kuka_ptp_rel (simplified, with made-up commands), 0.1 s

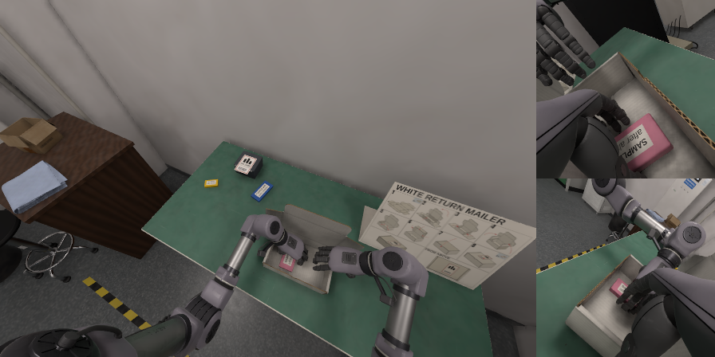R joints 15 8 95 -132 111 96, 413 -125 965, 0 0 -100, -16 99 0, 96, tips 15 -12 123, 26 106 124, 5 106 125, -16 106 122, -39 101 104. L joints 8 -7 87 -150 92 95, 413 23 870, 0 0 -100, -5 100 0, 68, tips 15 -5 124, 24 -88 125, 5 -88 126, -14 -88 122, -37 -88 109. Torso joints 545. Base. Camera 225 32 1649, 52 25 -81, 44 -90 0

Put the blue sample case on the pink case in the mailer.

R: PTP_REL {A1 -0.03, A2 0.01, A3 0.05, A4 0.02, A5 0.02, A6 0.02}
R: GRIP(95.5)
L: PTP_REL {A1 0.69, A2 -0.39, A3 3.40, A4 -0.13, A5 3.50, A6 2.14}
L: GRIP(68.5)
